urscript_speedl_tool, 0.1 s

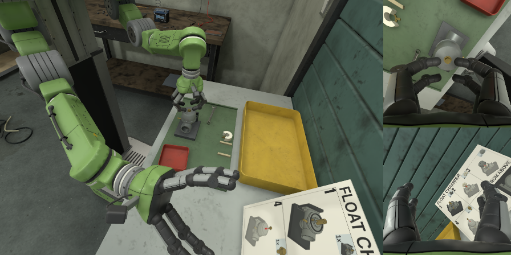R 57 298 86, 89 -11 -44, -18 80 -57, 126, tips 18 -74 147, 18 74 147, -18 74 147, -18 -74 147. L 19 473 556, 0 100 0, -97 0 -23, 22, tips 18 19 131, 18 -18 131, -18 -18 131, -18 18 131. Base. Camera 591, 5 72 69, 100 -7 0

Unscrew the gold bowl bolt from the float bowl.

speedl(in_tool([0.000, 0.000, 0.000, 0.00, 0.00, 0.00]), a=5) # right
rq_move(0) # right
set_thumb([0.000, 0.000, 0.000]) # right
set_index([0.000, 0.000, 0.000]) # right
set_middle([0.000, 0.000, 0.000]) # right
set_ring([0.000, 0.000, 0.000]) # right
speedl(in_tool([0.001, 0.000, 0.013, 0.00, 0.00, 0.00]), a=5) # left
rq_move(210) # left
set_thumb([0.000, 0.000, 0.000]) # left
set_index([0.000, 0.000, 0.000]) # left
set_middle([0.000, 0.000, 0.000]) # left
set_ring([0.000, 0.000, 0.000]) # left
set_base([0.000, 0.000, 0.00])
